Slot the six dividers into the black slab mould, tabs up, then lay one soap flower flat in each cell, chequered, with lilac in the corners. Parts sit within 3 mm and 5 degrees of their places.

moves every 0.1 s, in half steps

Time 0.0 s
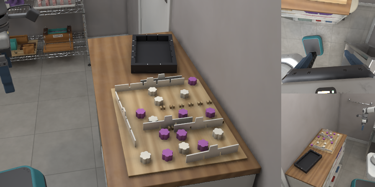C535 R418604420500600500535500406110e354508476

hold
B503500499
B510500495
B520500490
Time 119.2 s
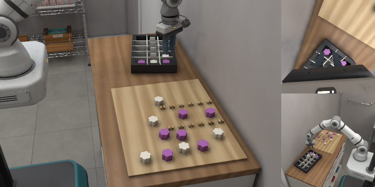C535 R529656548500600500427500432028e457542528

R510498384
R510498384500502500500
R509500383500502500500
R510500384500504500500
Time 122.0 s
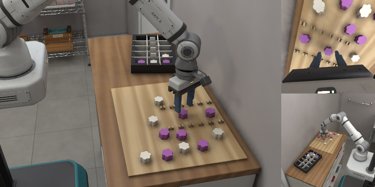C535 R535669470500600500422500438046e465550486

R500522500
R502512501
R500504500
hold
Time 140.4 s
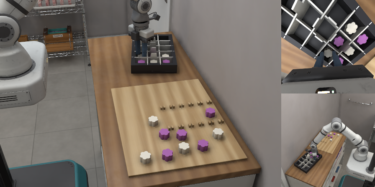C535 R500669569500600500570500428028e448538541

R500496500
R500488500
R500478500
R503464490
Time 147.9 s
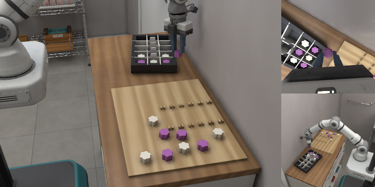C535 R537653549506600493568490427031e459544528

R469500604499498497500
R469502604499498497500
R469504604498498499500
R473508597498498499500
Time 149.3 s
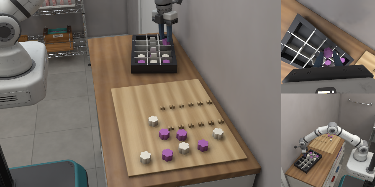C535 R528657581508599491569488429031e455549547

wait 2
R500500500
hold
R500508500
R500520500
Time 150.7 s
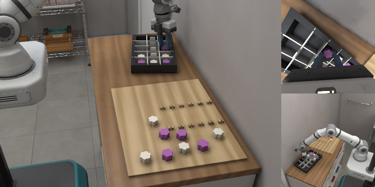C535 R527668582508599492569489429031e457555549

R499508502514500515500
R500510500510500510500
R501508498506500506500
R501504498
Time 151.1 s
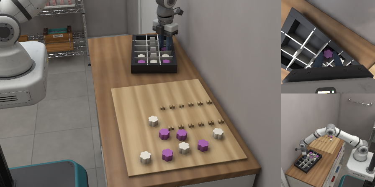C535 R527670582500600499570499429031e460556547

hold
hold
hold
hold
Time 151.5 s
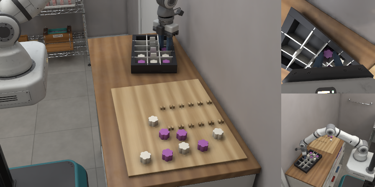C535 R527670582500600499570500429031e460557547

R500500500500500500510
R500500500500500500503
hold
R501498498
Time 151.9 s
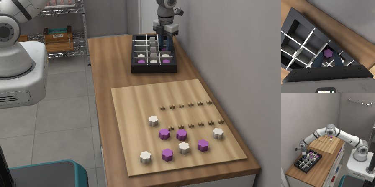C535 R527670582500600499570500428034e460557547

hold
hold
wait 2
R500498500500500500494
hold
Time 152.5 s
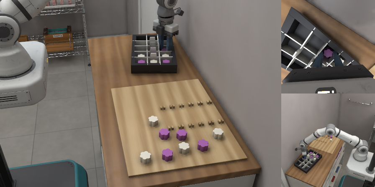C535 R527670582500600499570500428028e460557547

hold
R500498500
R500496500
R500492500
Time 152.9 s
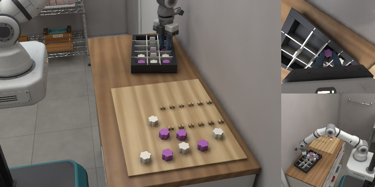C535 R527669582500600499570500429027e460557547

R498480499
R498462499
R497448485
R493446459500498500500
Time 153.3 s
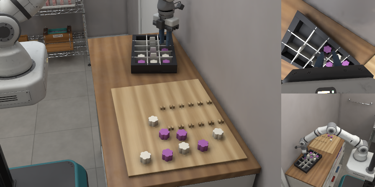C535 R527661580500600499570500429027e458552545

R490456428
R488474404500496500500
R484490390500496500500
R483498387500496500500
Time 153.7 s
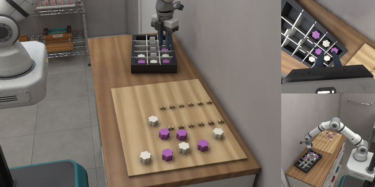C535 R524656560500600500572500431027e455542535

R483498387500496500500
R483498387500496500500
R484500385499496502500
R484500385499496502500
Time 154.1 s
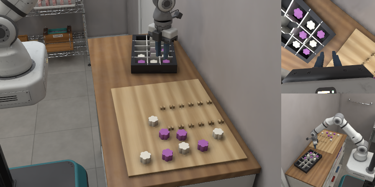C535 R520656536500600500574500433027e453535523

R483500387498496499500
R483500387498494499500
R483498387
R484500385499496502500
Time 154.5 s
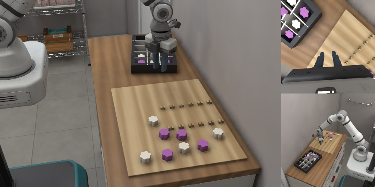C535 R517656513500600500576500435027e451532511

R483500387500496500500
R483500387500496500500
R483500387500496500500
R484500385499494502500
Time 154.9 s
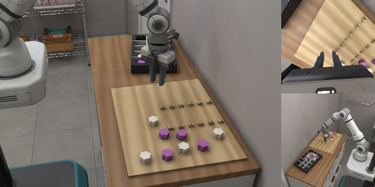C535 R513656490500600501578500438027e450530498

R484502385
R483506387498496499500
R486512395498496499500
R487520410
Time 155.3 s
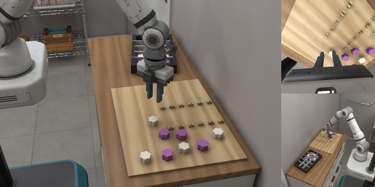C535 R510658467500600500580500440027e449531487

R492524438
R495522468
R497514489
hold
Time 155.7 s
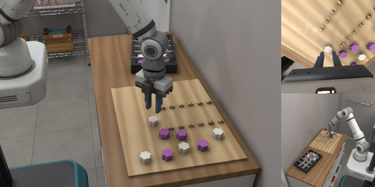C535 R509662461500600500580500440027e450534481

R500500500
hold
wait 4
R500504500500498500519
R500512500
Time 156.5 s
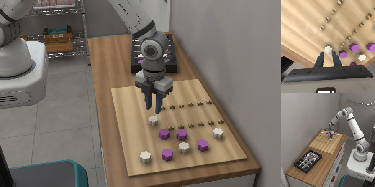C535 R509663461500600500581500441030e450534481

R500524500
R500536500
R500538500
R500532500
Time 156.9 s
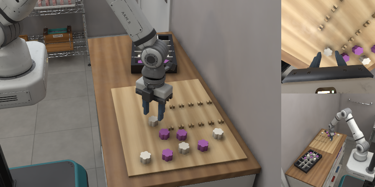C535 R509669461500600500581500441046e454538480

R500522500
R500514500
hold
hold
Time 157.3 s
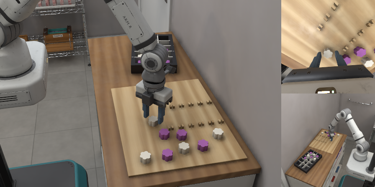C535 R509672461500600500581500441046e455540480

hold
R500500500500500500481
hold
hold
hold
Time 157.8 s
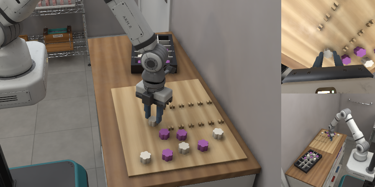C535 R509672461500600500581500441033e455540480

hold
hold
R500496500
R500492500
R499482502
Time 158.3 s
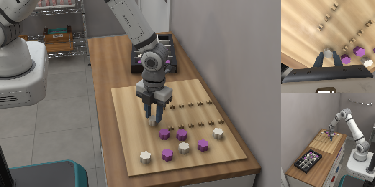C535 R509671461500600500581500441031e455539480

R497466501
R499444511500502500500
R500422528502504501500
R502424557
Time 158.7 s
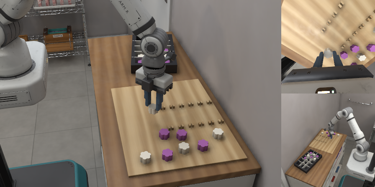C535 R509661463500600500580500440031e450533483

R502446586502504504500
R502474607502504504500
R504490615502504504500
R503498617503504502500
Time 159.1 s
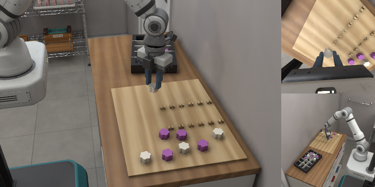C535 R510653486497600501578503437031e447528494

R501500616503504502500
R501500616503504502500
R503498617503504502500
R503498617503504502500
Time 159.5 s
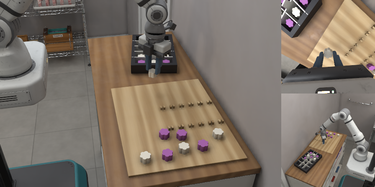C535 R511653511496600503576505435031e447528505

R504500615503504502500
R502500614502506504500
R503500617502506504500
R503500617503504502500
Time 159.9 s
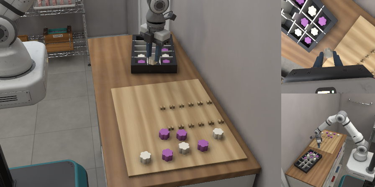C535 R511653535494600505573507432031e449530517

R501500616503504502500
R501500616503504502500
R503500617503504502500
R504500615503504502500
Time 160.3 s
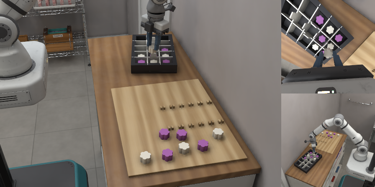C535 R512654559493600507571510430031e450534529

R502504614503504502500
R502508607503504502500
R501512595
R503514568502502501500
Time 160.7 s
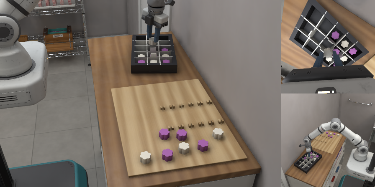C535 R513655580492599508570511429031e451540540

R502516538
R499510513
R498504503
hold
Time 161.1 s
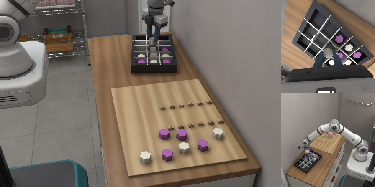C535 R513657583492599509569512429031e452543543

hold
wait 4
R501514498
R502526497
R501530498
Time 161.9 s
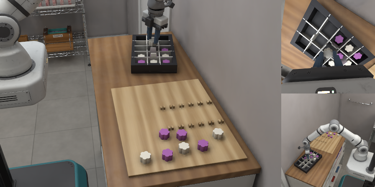C535 R513659583492599508569512429031e453544543

R501524498
R503514495
R508506491
R507504492
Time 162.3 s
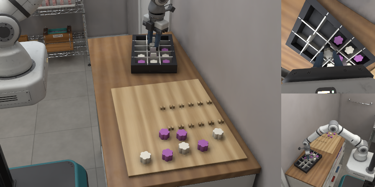C535 R514664582492599509569512429031e455546543

R501508498
R498514503
R494516506
R495514504
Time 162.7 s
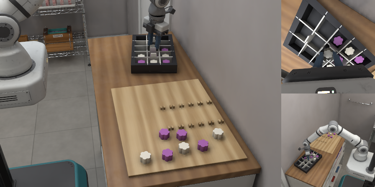C535 R514666582492599508569512429031e456548544

R496512502
R501510498
R502506497
R503510495494500494500
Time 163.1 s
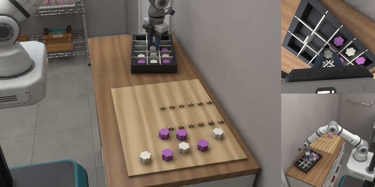C535 R514667582492599508569512429031e456548544

R502512497486500488500
R500512500486500488500
R500512500491500492500
hold
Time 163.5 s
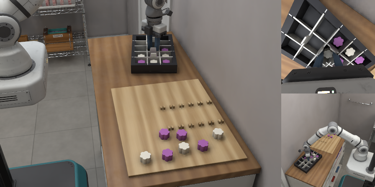C535 R514670582499600500569501428031e454549547

hold
hold
hold
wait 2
R499498502500500500510
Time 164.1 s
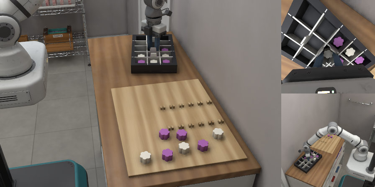C535 R514670582500600500570500428031e454549547

R499498502500500500503
hold
R501498498
hold
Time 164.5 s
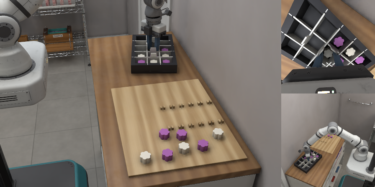C535 R514670582499600500570500428034e454549547

hold
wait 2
R501498498500500500494
hold
hold
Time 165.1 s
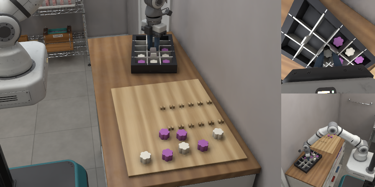C535 R514669582499600500570501428028e454548547

hold
R497498501
R497494501
R500480500
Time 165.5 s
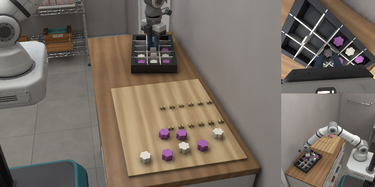C535 R514669582499600500570500428028e454548547

R500460500
R501448487500498500500
R501448462500496500500
R502458432500494500500
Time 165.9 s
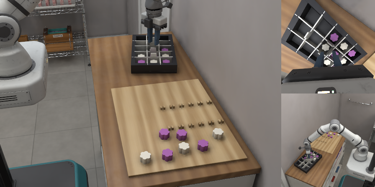C535 R514659577499600500571500430028e451542543

R503474410500492500500
R504488396500490500500
R504498392500490500500
R504500392500490500500
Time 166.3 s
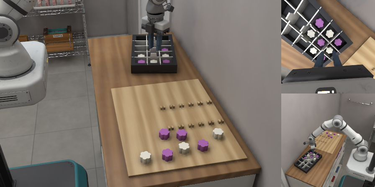C535 R514656556500600500576501435028e450536532

R502500391498490499500
R502500391498490499500
R502498391500490500500
R504498392500490500500
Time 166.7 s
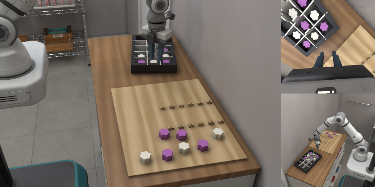C535 R515656533500600501580501440028e450532521

R504500392499490502500
R504500392497490501500
R505500390498490499500
R504498392498490499500
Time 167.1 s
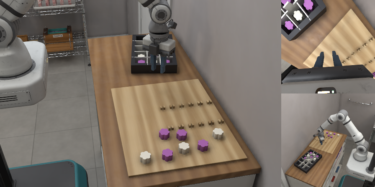C535 R516656510500600500584500446028e451531509

R504500392500490500500
R504500392500490500500
R504500392500490500500
R504498392498490499500
